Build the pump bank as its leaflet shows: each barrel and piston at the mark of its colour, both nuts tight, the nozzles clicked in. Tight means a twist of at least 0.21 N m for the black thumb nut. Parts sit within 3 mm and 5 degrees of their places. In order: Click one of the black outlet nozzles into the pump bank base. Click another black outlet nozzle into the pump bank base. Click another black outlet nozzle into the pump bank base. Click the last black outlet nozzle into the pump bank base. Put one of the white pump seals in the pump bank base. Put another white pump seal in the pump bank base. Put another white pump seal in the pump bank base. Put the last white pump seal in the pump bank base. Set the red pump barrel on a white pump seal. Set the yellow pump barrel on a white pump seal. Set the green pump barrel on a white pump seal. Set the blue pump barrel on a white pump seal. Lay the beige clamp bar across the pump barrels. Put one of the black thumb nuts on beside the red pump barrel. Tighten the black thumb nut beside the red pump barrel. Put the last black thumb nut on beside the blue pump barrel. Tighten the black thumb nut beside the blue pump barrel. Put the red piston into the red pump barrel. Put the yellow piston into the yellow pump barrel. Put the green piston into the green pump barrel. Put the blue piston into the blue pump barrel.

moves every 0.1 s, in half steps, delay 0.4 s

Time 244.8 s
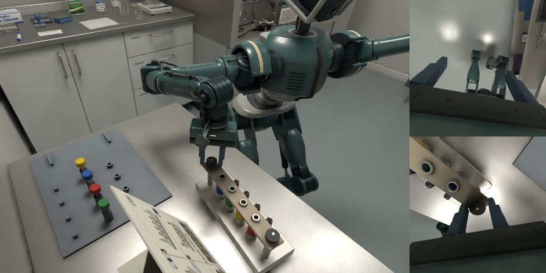C539 R507622371500600500400500503038e464589429 L660582415500600500406500465110e706560463

R500500500500396500500
R500500500500396500500
R500500500502396499500
R500500500502396499500
R500500500500396500500
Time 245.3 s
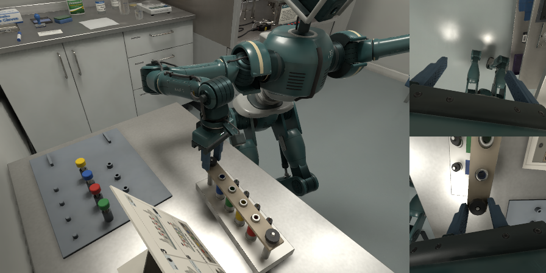C539 R507622371500600500443500418038e464589429 L660582415500600500406500465110e706560463

R500498500500396500500
R500498500500396500500
R500500500500396500500
R498500501500398500500
R500500500502398499500
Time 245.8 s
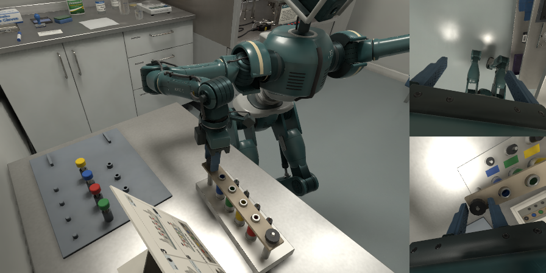C539 R507622371500600500538500407038e464589429 L660582415500600500406500465110e706560463

R500500500502396499500
R500500500500396500500
R500500500500420500500
R500500500500462500500
hold
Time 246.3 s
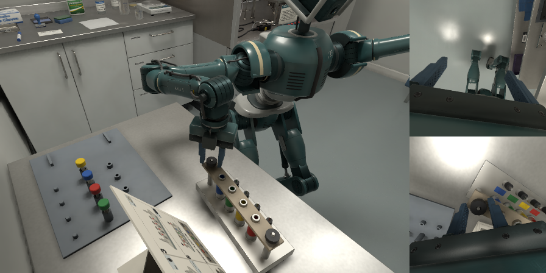C539 R507622371500600500598500481038e464588429 L660582415500600500406500465110e706560463

hold
R500500500500500500462
hold
hold
hold
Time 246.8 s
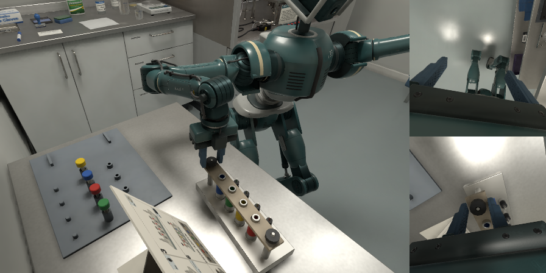C539 R507622371500600499593500537038e464588429 L660582415500600500406500465110e706560463

R500500500500508500500
R500500500500546500500
R500500500500584500500
R500500500500600500500
R500500500498604501500
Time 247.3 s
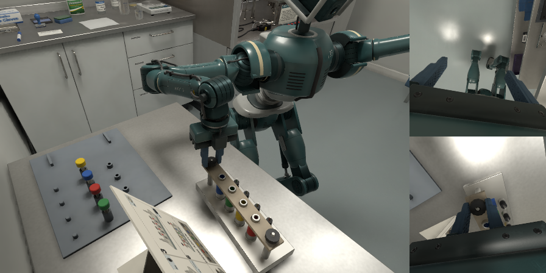C539 R507622371500600500593500536029e464588429 L660582415500600500406500465110e706560463

R498500501498606501500
R497500499498604501500
R497500499500604500500
R498500501500606500500
R498500501498606501500
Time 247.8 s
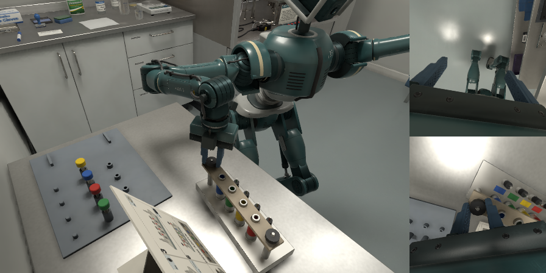C539 R508622371500600499590499456029e464588429 L660582415500600500406500465110e706560463

R498500501499604503500
R496500502501604502500
R496500502500604500500
R496500502498606501500
R496500502498606501500
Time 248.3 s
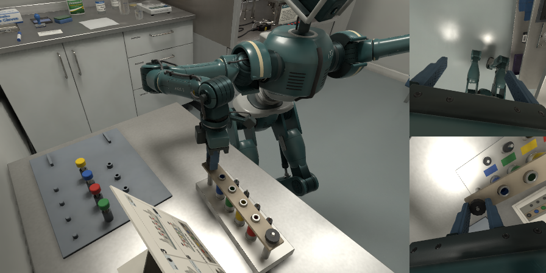C539 R508622371501600499511499401029e464588429 L660582415500600500406500465110e706560463

R496500502501604502500
R497500503501604502500
R497500503499604503500
R497500503501604502500
R499500503501604502500
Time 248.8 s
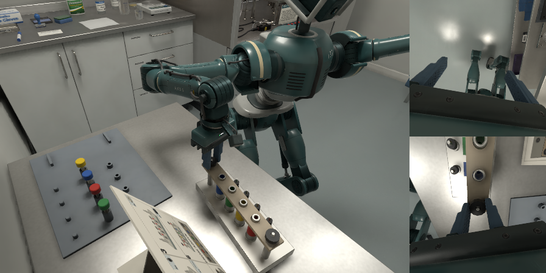C539 R508622370501600499422500437029e464588429 L660582415500600500406500465110e706560463

R499500503501604502500
R499500503500604500500
R499500503500604500500
R499500503501606502500
R499500503501606502500
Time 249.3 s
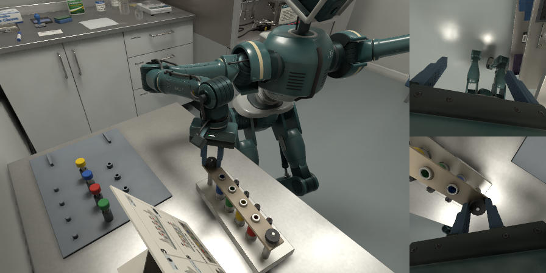C539 R507622370501600499405501531029e464588429 L660582415500600500406500465110e706560463

R501500502498604501500
R501500502498604501500
R501500502500604500500e500506496
R501500502500596500500
R501500502500560500500
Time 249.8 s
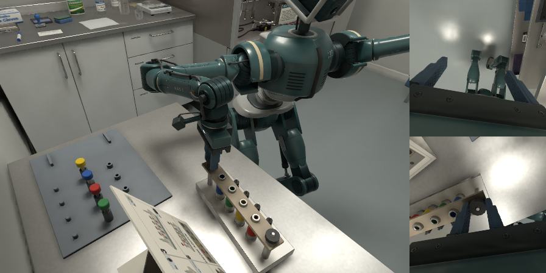C539 R507622371501600500475501597029e464587429 L660582415500600500406500465110e706560463

hold
hold
R500500500500500500500
R500500500500500500514
R500500500500500500509
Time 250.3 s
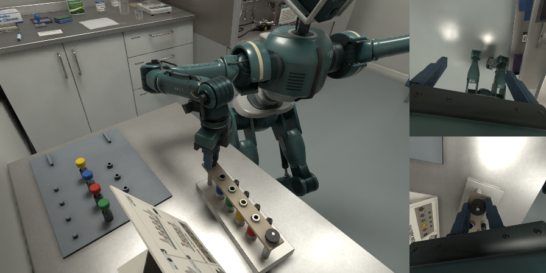C539 R507622371501600500549500587029e464588429 L660582415500600500406500465110e706560463

hold
hold
R500500500500492500500
R500500500500456500500
R500500500500416500500
R500500500500398500500
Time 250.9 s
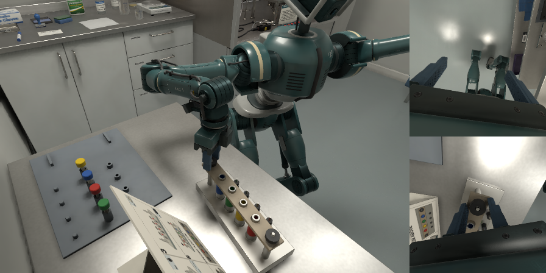C539 R507622371501600500550500587038e464588429 L660582415500600500406500465110e706560463

R500500500500396500500
R500500500500396500500
R500500500502396499500
R500500500502396499500
R500500500500396500500
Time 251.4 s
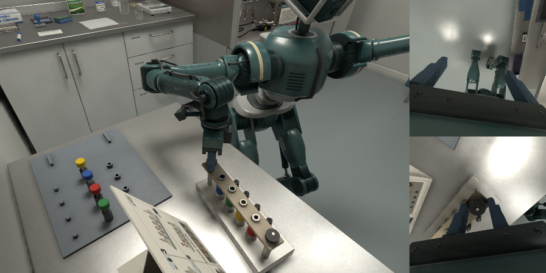C539 R507622371500600500498500600038e464588429 L660582415500600500406500465110e706560463

R500500500500396500500
R500500500501396502500
R500500500503396501500
R500500500502396499500
R500500500500396500500
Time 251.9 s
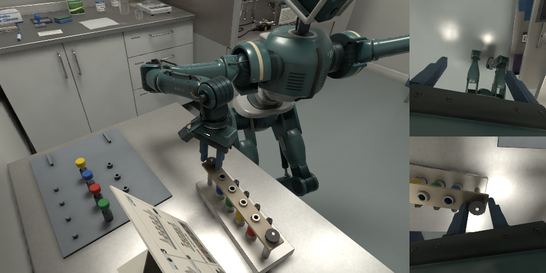C539 R507622371501600499415501553038e464588429 L660582415500600500406500465110e706560463

R500500500500396500500
R500500500502396499500
R500500500502396499500
R500500500500394500500
R500500500500394500500
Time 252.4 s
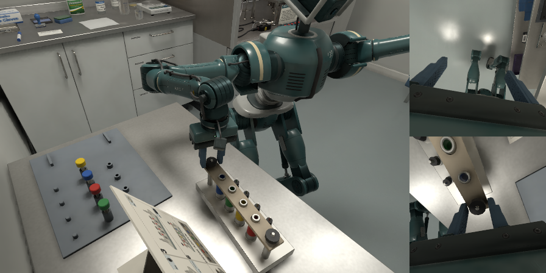C539 R507622371500600499409500457038e464588429 L660582415500600500406500465110e706560463

R500500500500396500500
R500500500500396500500
R500500500500396500500
R500500500502396499500
R500500500502396499500
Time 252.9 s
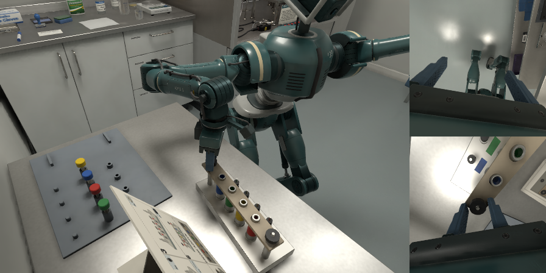C539 R507622371500600500488500401038e464588429 L660582415500600500406500465110e706560463

R500500500500396500500
R500500500500396500500
R500500500500396500500
R500500500500396500500
R500500500500402500500
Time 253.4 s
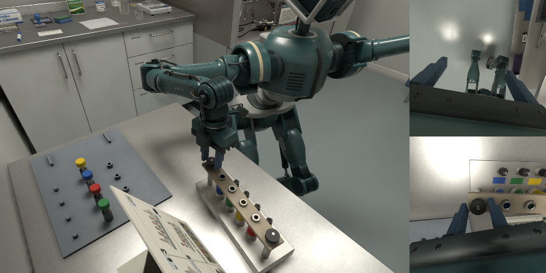C539 R507622371501600500577499436038e464588429 L660582415500600500406500465110e706560463

R500500500500440500500
R500500500500480500500
hold
hold
R500500500500502500462
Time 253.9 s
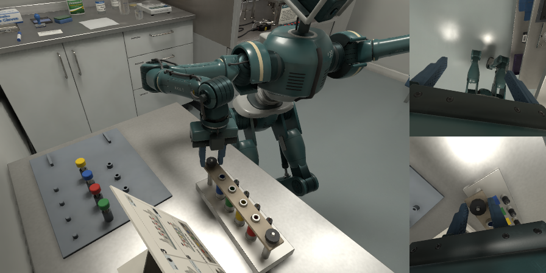C539 R507622371500600499596500528038e464587429 L660582415500600500406500465110e706560463

hold
R500500500500500500500
hold
R500500500500508500500
R500500500500544500500
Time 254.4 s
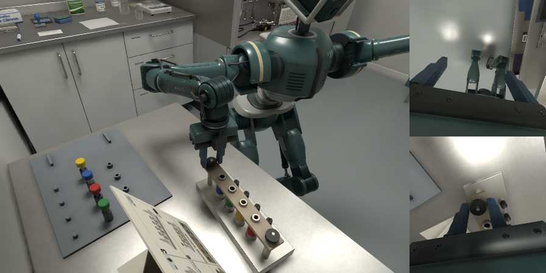C539 R507622371500600499593500536031e464587429 L660582415500600500406500465110e706560463

R500500500500584500500
R500500500500602500500
R500500500498604501500
R498500501498604501500
R498500501500604500500
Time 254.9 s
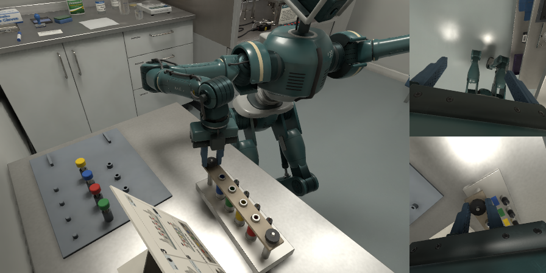C539 R507622371500600500599500513029e464587429 L660582415500600500406500465110e706560463

R498500501500604500500
R498500501498604501500
R498500501498604501500
R498500501500606500500
R498500501500606500500
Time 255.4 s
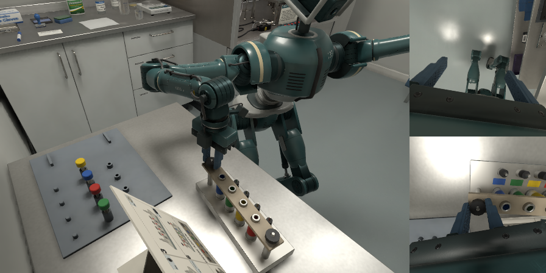C539 R508622371501600500565499424029e464587429 L660582415500600500406500465110e706560463

R496500502498604501500
R496500502500604500500
R496500502501604502500
R496500502501606502500
R497500503500606500500
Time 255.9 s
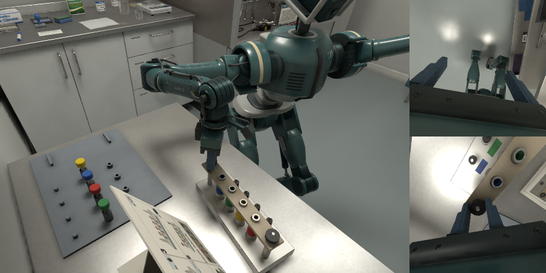C539 R508622371501600500471500404029e464587429 L660582415500600500406500465110e706560463

R497500503499604503500
R499500503501604502500
R499500503500604500500
R499500503500604500500
R499500503501604502500
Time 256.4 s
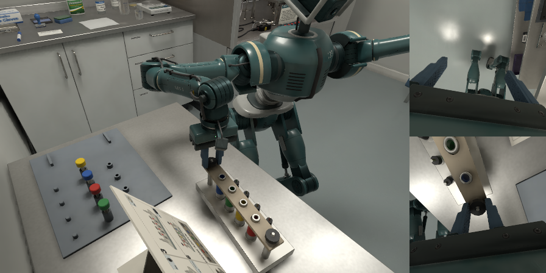C539 R507622370501600499404501473029e464586430 L660582415500600500406500465110e706560463

R499500503500606500500e499504498
R499500503500606500500
R499500503500604500500
R501500502500604500500
R501500502500604500500
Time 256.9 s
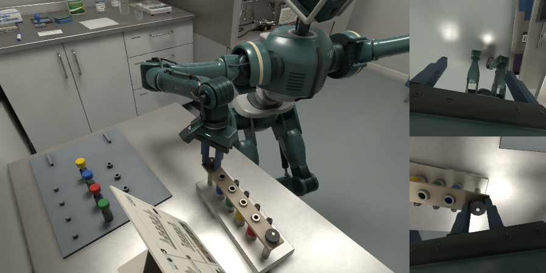C539 R507622370501600499425501566029e464586430 L660582415500600500406500465110e706560463

R501500502498604501500
R501500502498598501500
R501500502500560500500
R500500500500520500500
hold
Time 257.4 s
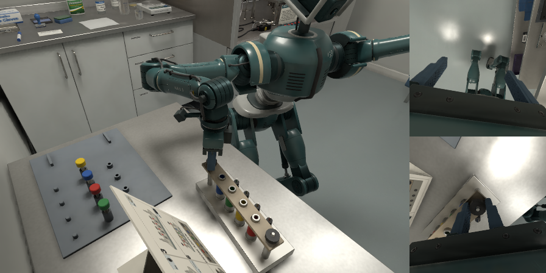C539 R507622371501600500515500599029e464587430 L660582415500600500406500465110e706560463

hold
R500500500500500500514
R500500500500500500509
hold
hold
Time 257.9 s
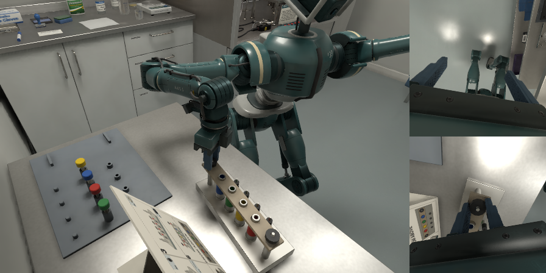C539 R507622371501600500550500587029e464586430 L660582415500600500406500465110e706560463

R500500500500476500500
R500500500500434500500
R500500500500404500500
R500500500500396500500
R500500500502396499500
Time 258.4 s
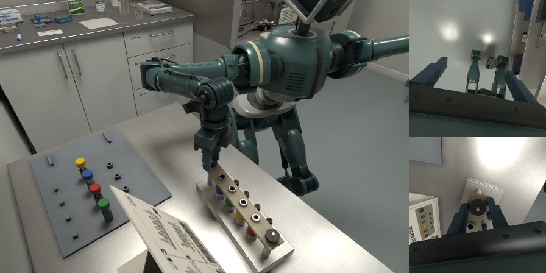C539 R507622371501600500548500588038e464586430 L660582415500600500406500465110e706560463

R500500500503396501500
R500500500500396500500
R500500500500396500500
R500500500500396500500
R500500500502396499500
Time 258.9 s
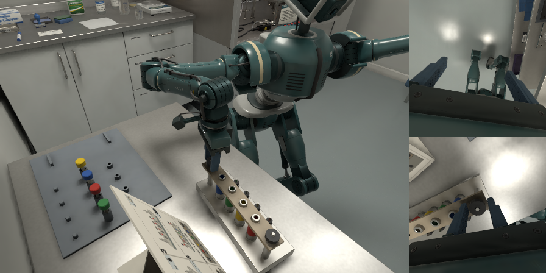C539 R507622371501600500460500592038e464586430 L660582415500600500406500465110e706560463

R499500503502396499500
R500500500500394500500
R500500500500396500500
R500500500500396500500
R500500500501396502500
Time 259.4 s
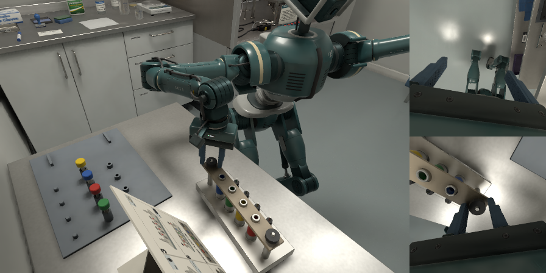C539 R507622371501600500401501516038e464586430 L660582415500600500406500465110e706560463

R500500500501396502500
R500500500502394499500
R500498500502394499500
R500500500500396500500
R500500500500396500500
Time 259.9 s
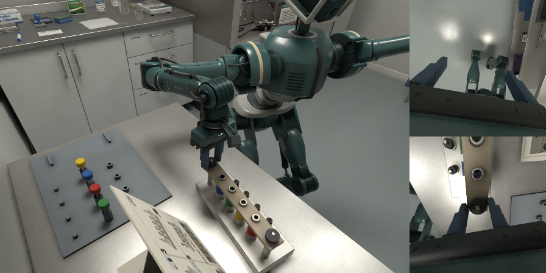C539 R507622371500600499433500426038e464586430 L660582415500600500406500465110e706560463

R500500500502396499500
R500500500502396499500
R500500500500396500500
R500500500500396500500
R500500500500396500500
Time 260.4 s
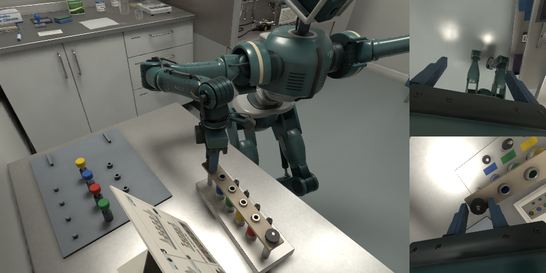C539 R507622371500600500527500404038e464586430 L660582415500600500406500465110e706560463

R500500500500396500500
R500500500500396500500
R500500500502396499500
R500500500502420499500
R500500500500462500500
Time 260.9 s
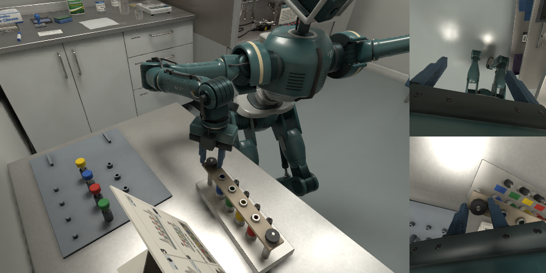C539 R507622371500600500595500470038e464586430 L660582415500600500406500465110e706560463

hold
hold
R500500500500500500462
hold
hold
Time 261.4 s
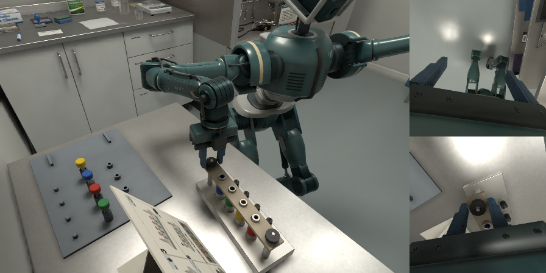C539 R507622371500600500593500536038e464586430 L660582415500600500406500465110e706560463

hold
R500500500500508500500
R500500500500546500500e498508496
R500500500500584500500
R499500498498600501500
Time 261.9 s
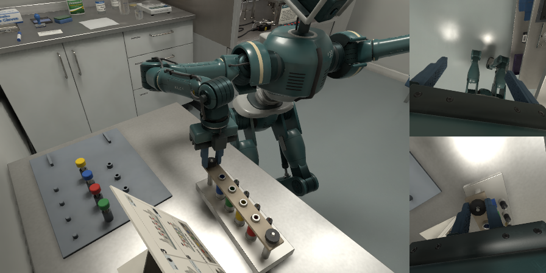C539 R507622371500600500593500536028e464586430 L660582415500600500406500465110e706560463

R499500498498604501500
R499500498498604501500
R497500499498604501500
R497500499498606501500
R497500499498606501500
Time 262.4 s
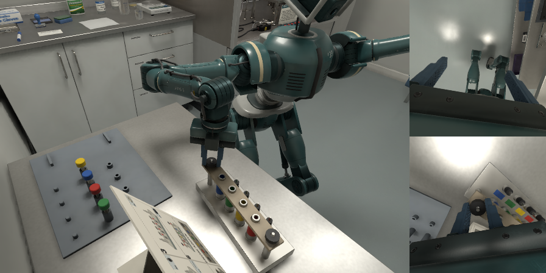C539 R508622371500600500597500474028e464587429 L660582415500600500406500465110e706560463

R497500499498604501500
R498500501500604500500
R496500502500606500500
R496500502501606502500
R496500502501604502500
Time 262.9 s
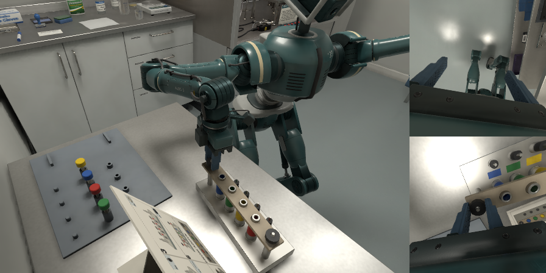C539 R508622371501600500530499405028e464587429 L660582415500600500406500465110e706560463

R498500501498604501500
R498500501498604501500
R498500501498604501500
R498500501501604502500
R498500501501604502500
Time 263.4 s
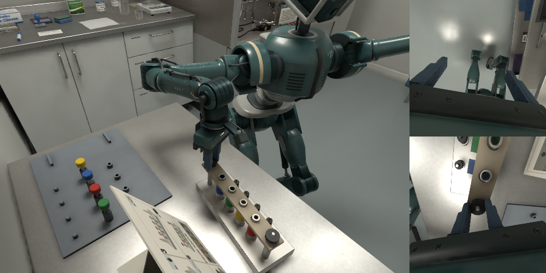C539 R507623371501600500436500423027e464587430 L660582415500600500406500465110e706560463

R498500501499606503500
R498500501499606503500
R498500501499604503500
R498500501498604501500e497506499
R498500501500604500500
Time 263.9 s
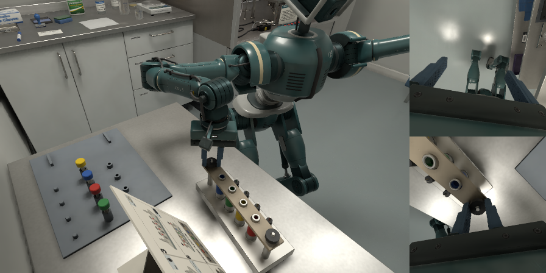C539 R507623371501600500401501512027e464586430 L660582415500600500406500465110e706560463

R498500501500604500500
R498500501498604501500
R498500501499606503500
R498500501499606503500
R498500501498598501500
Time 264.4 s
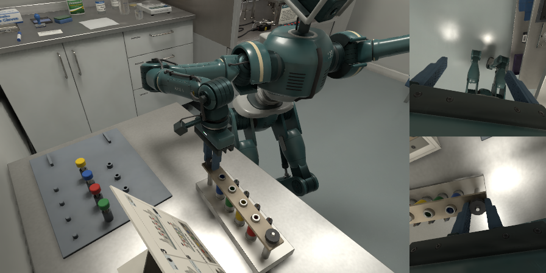C539 R508623371501600500456501590027e464587430 L660582415500600500406500465110e706560463

R498500501498560501500
hold
hold
hold
R498500501500500500514
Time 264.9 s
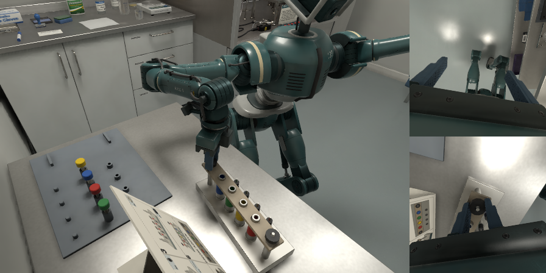C539 R508623371501600500547500588027e464587429 L660582415500600500406500465110e706560463

R498500501500500500511
hold
hold
R500500500499476503500
R500500500500434500500
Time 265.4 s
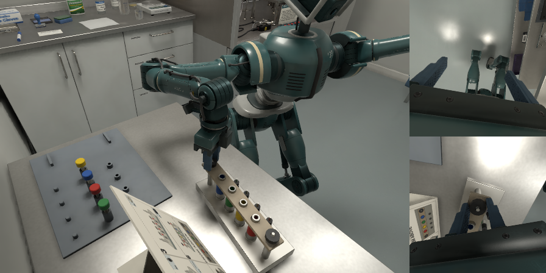C539 R507623371501600500550499586037e464587430 L660582415500600500406500465110e706560463

R501500502502404499500
R500500500500396500500
R500500500500396500500
R500500500502396499500
R500500500502396499500
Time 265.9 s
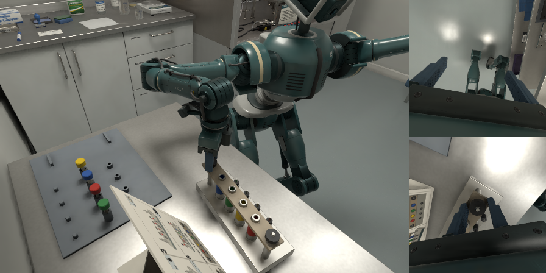C539 R507623371501600500519500598038e464587430 L660582415500600500406500465110e706560463

R500500500500396500500
R500500500500396500500
R500500500500394500500
R500500500502394499500
R500500500503396501500
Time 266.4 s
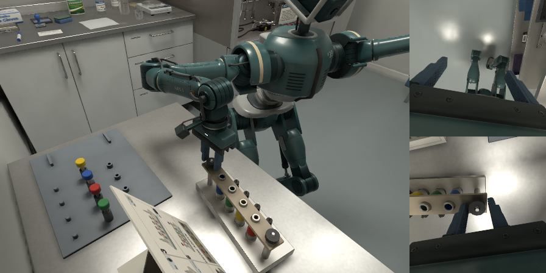C539 R507623371501600500428501569038e464587430 L660582415500600500406500465110e706560463

R500500500500396500500
R500500500500396500500
R500498500500396500500
R500500500502396499500
R500500500500396500500
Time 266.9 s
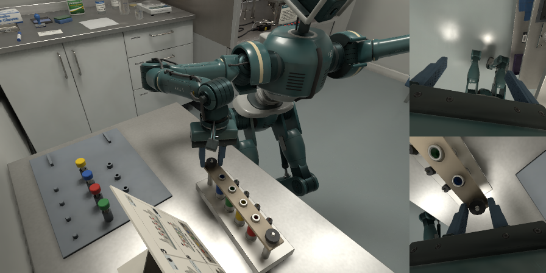C539 R507623371500600500403500476038e464587430 L660582415500600500406500465110e706560463

R500500500500396500500
R500500500500396500500
R500500500502396499500
R500500500501396502500
R500500500500396500500
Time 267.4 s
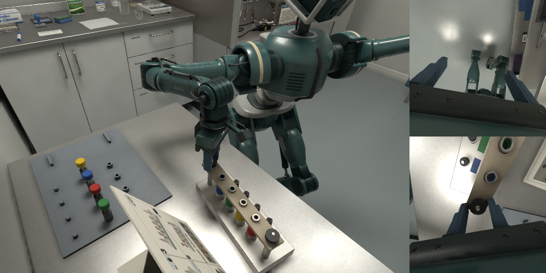C539 R507623371501600499467500405038e464586430 L660582415500600500406500465110e706560463

R500500500502394499500
R500500500500396500500
R500500500500396500500
R500500500500396500500
R500500500502396499500
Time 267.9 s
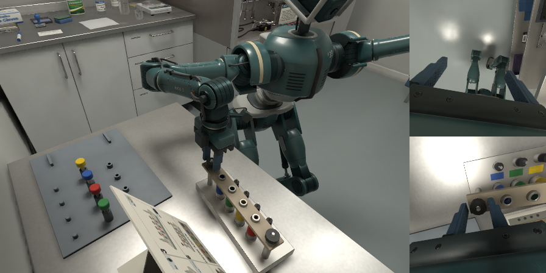C539 R507623371501600500562499421038e464587430 L660582415500600500406500465110e706560463

R500500500502396499500
R500500500500420500500
R500500500500462500500
R500500500500490500500
hold
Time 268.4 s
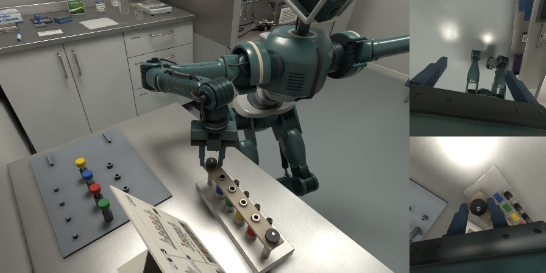C539 R507623371500600500600500509038e464587430 L660582415500600500406500465110e706560463

hold
R500500500500500500462
hold
hold
hold
hold
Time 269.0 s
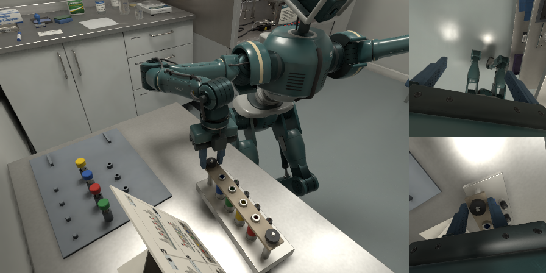C539 R507623371500600500593500536038e464587430 L660582415500600500406500465110e706560463

hold
R500500500500526500500
R500500500500570500500
R500500500498598501500
R500500500498606501500
R498500501498608501500
